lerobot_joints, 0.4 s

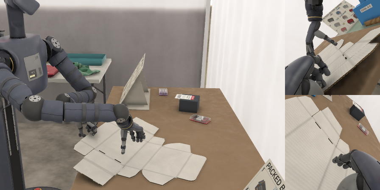R joints 71 27 -77 58 107 -62 -62, 635 -114 852, 0 2 -100, 16 99 2, 96, tips 15 -12 123, 21 104 125, 4 106 125, -13 107 122, -28 104 102. L joints 35 15 -80 118 -18 -83 68, 430 -75 841, 37 -12 -92, -88 27 -39, 29, tips 16 -17 107, 16 -78 107, 6 -44 74, -10 -40 66, -21 -39 60. Torso joints 677. Base. Camera 1026 -1304 1516, -26 91 -33, 96 27 1
{"right_j1.pos": 70.8, "right_j2.pos": 27.4, "right_j3.pos": -77.2, "right_j4.pos": 57.9, "right_j5.pos": 107.1, "right_j6.pos": -62.4, "right_j7.pos": -61.6, "right_grip.pos": 100, "right_thumb_x.pos": 15.0, "right_thumb_y.pos": -11.5, "right_thumb_z.pos": 123.2, "right_index_x.pos": 21.2, "right_index_y.pos": 104.4, "right_index_z.pos": 124.7, "right_middle_x.pos": 3.7, "right_middle_y.pos": 106.3, "right_middle_z.pos": 125.1, "right_ring_x.pos": -12.6, "right_ring_y.pos": 106.8, "right_ring_z.pos": 121.6, "right_little_x.pos": -28.1, "right_little_y.pos": 104.4, "right_little_z.pos": 102.2, "left_j1.pos": 34.8, "left_j2.pos": 15.4, "left_j3.pos": -80.3, "left_j4.pos": 117.5, "left_j5.pos": -18.1, "left_j6.pos": -83.1, "left_j7.pos": 68.3, "left_grip.pos": 30, "left_thumb_x.pos": 15.8, "left_thumb_y.pos": -17.0, "left_thumb_z.pos": 106.5, "left_index_x.pos": 16.2, "left_index_y.pos": -77.5, "left_index_z.pos": 107.2, "left_middle_x.pos": 5.9, "left_middle_y.pos": -43.8, "left_middle_z.pos": 74.2, "left_ring_x.pos": -10.1, "left_ring_y.pos": -40.3, "left_ring_z.pos": 66.3, "left_little_x.pos": -21.4, "left_little_y.pos": -38.8, "left_little_z.pos": 59.7, "t1.pos": 676.6, "forward.pos": 0.0, "left.pos": 0.0, "turn_left.pos": 0.0}

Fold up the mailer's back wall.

{"right_j1.pos": 67.8, "right_j2.pos": 45.1, "right_j3.pos": -77.6, "right_j4.pos": 78.9, "right_j5.pos": 108.9, "right_j6.pos": -62.0, "right_j7.pos": -61.4, "right_grip.pos": 100, "right_thumb_x.pos": 15.3, "right_thumb_y.pos": -11.7, "right_thumb_z.pos": 123.3, "right_index_x.pos": 21.7, "right_index_y.pos": 106.2, "right_index_z.pos": 124.4, "right_middle_x.pos": 3.7, "right_middle_y.pos": 107.0, "right_middle_z.pos": 125.3, "right_ring_x.pos": -12.6, "right_ring_y.pos": 106.7, "right_ring_z.pos": 121.6, "right_little_x.pos": -28.2, "right_little_y.pos": 104.3, "right_little_z.pos": 102.2, "left_j1.pos": 32.7, "left_j2.pos": 16.3, "left_j3.pos": -82.5, "left_j4.pos": 115.0, "left_j5.pos": -23.0, "left_j6.pos": -79.5, "left_j7.pos": 71.5, "left_grip.pos": 30, "left_thumb_x.pos": 15.2, "left_thumb_y.pos": -17.3, "left_thumb_z.pos": 105.9, "left_index_x.pos": 16.2, "left_index_y.pos": -77.6, "left_index_z.pos": 107.3, "left_middle_x.pos": 6.0, "left_middle_y.pos": -43.8, "left_middle_z.pos": 74.9, "left_ring_x.pos": -10.1, "left_ring_y.pos": -40.4, "left_ring_z.pos": 66.9, "left_little_x.pos": -21.0, "left_little_y.pos": -39.6, "left_little_z.pos": 59.3, "t1.pos": 676.1, "forward.pos": 0.0, "left.pos": 0.0, "turn_left.pos": 0.0}
